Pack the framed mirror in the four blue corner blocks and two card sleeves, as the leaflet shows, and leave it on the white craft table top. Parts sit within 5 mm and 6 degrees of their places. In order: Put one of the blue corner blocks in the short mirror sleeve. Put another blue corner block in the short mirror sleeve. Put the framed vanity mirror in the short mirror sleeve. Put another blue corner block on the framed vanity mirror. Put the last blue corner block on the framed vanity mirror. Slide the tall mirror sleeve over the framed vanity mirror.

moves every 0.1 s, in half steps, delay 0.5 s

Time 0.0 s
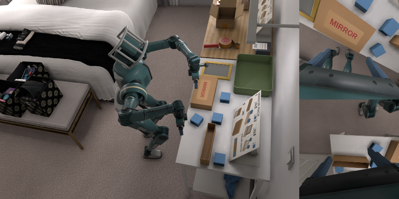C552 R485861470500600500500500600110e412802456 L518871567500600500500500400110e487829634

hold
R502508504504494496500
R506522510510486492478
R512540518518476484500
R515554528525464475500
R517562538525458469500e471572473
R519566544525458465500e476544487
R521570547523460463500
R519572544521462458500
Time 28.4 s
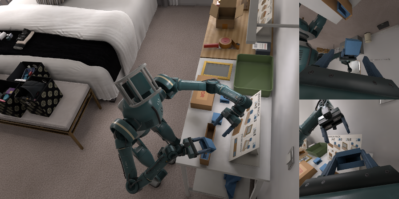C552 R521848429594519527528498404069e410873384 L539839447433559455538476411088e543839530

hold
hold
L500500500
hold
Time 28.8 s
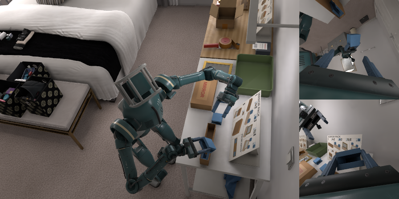C552 R521848429594519527528498404069e411873383 L541829469449549429548448430088e540844565

hold
L502500502
hold
hold
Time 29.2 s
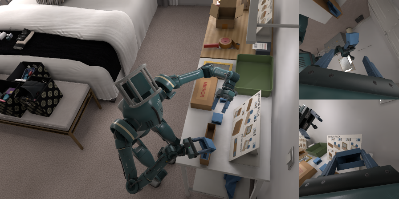C552 R521848429594519527527498404069e411873383 L541829471451548427548446431088e540844566

hold
R500498500 L500498500
R500486500e498486500 L500488500e500486502
R500470500e498468500 L500470500e500468502
R498458500e500458500 L500456500e500458500
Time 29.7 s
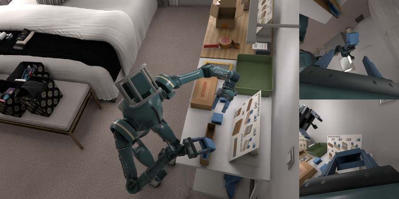C552 R521848429594519527527498404069e411873383 L541828471450548427548446431088e540844566

R498450500e502454498 L500450500e502456496
R500452500e502456498 L500454500e500458498
R500460500e500460500 L500460500e500462500
R500464500e500462500 L500462500e500462502
R500468500e498466502 L500468500e498466504
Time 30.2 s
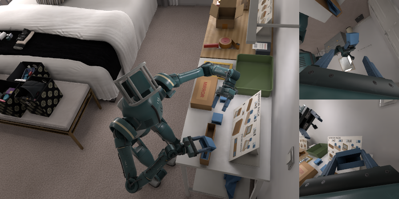C552 R521844429594519527527498404069e411870383 L541824471450548427548446431088e540841566

R500484500e496480504 L500484500e498476506
Re496494502
hold
hold
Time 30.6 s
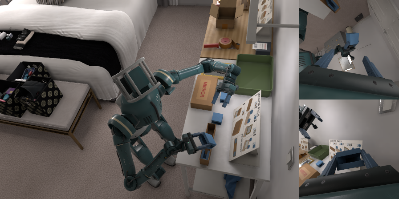C552 R521834429594519527527498404069e411860383 L542814471450548427548446431088e540831566

hold
hold
B499501501
B499503502
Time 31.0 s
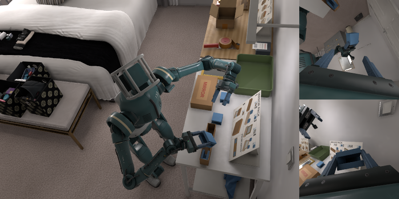C552 R521831429594520527527498404069e410855384 L541811471450548427548446431088e540826567

B498506502
B497509503
B496512505
B496514506
B495516507
